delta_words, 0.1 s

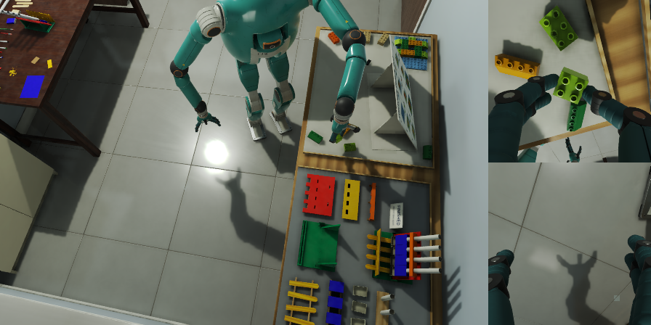R -430 1964 1132, -1 100 0, 95 1 30, 126, tips 0 -75 146, 12 74 147, -12 74 147. L 260 1439 749, 1 100 -1, -57 0 -82, 29, tips 0 22 145, 12 -19 150, -12 -29 147. Base. Camera 2304, -9 91 41, 99 10 0

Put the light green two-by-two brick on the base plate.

R right 0i500500500m500500500 L right 5 up 59 away 6 ccw 5 close 15t500488496i500516495m500500500 B500500500
